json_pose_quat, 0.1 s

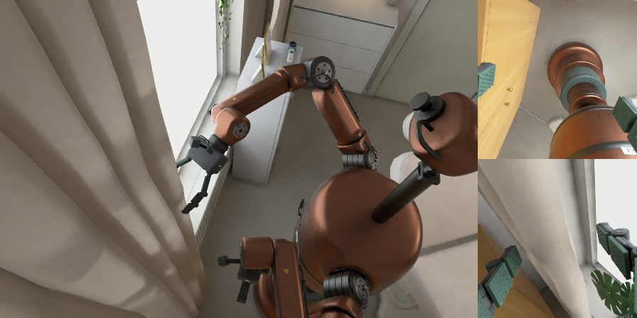R 592 162 1556, 41 77 -49, 88 -47 1, 97. L 329 263 1343, 0 0 -100, 0 -100 0, 138. Camera 343 486 2389, 11 -51 -85, -96 -29 5
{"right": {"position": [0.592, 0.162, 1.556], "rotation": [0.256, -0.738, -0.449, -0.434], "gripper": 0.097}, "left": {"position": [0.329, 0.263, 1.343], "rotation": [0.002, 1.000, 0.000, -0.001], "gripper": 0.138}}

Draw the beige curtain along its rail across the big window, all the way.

{"right": {"position": [0.592, 0.092, 1.556], "rotation": [0.249, -0.751, -0.433, -0.433], "gripper": 0.088}, "left": {"position": [0.328, 0.262, 1.343], "rotation": [0.000, 1.000, 0.000, 0.000]}}
